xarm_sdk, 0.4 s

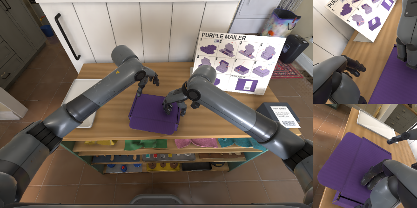R 484 -85 933, -10 -16 -98, 38 91 -18, 45, tips 17 16 124, 26 77 125, 6 78 125, -15 77 121. L 597 41 969, -8 7 -99, -75 66 10, 96, tips 17 13 122, 29 -106 123, 6 -107 124, -18 -107 121. Base. Head 0 53. Camera 124 0 1465, 61 0 -80, 0 -100 0
right.set_servo_cartesian([483.8, -85.4, 933.3, -169.4, -1.9, 156.7])
right.set_gripper_position(399)
right.move_thumb(17.2, 15.8, 123.7)
right.move_index(26.3, 76.9, 124.8)
right.move_middle(5.6, 77.7, 124.7)
right.move_ring(-15.3, 77.4, 121.2)
left.set_servo_cartesian([596.7, 41.1, 968.9, 174.1, 0.0, -131.4])
left.set_gripper_position(850)
left.move_thumb(16.9, 12.7, 121.5)
left.move_index(29.1, -106.2, 123.3)
left.move_middle(5.6, -106.7, 124.4)
left.move_ring(-18.0, -106.5, 120.6)
base.move(0.0, 0.0, 0.0)
head.move(0.0, 52.7)

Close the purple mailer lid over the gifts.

right.set_servo_cartesian([483.3, -86.4, 930.4, -169.0, -2.3, 156.7])
right.set_gripper_position(305)
right.move_thumb(17.2, 21.8, 123.7)
right.move_index(26.3, 71.9, 124.8)
right.move_middle(5.6, 71.5, 124.7)
right.move_ring(-15.2, 71.1, 121.2)
left.set_servo_cartesian([597.4, 34.5, 942.8, 168.2, 0.2, -135.8])
left.move_thumb(17.0, 12.8, 121.5)
left.move_index(29.3, -105.7, 123.3)
left.move_middle(5.6, -106.8, 124.4)
left.move_ring(-18.4, -106.6, 120.5)
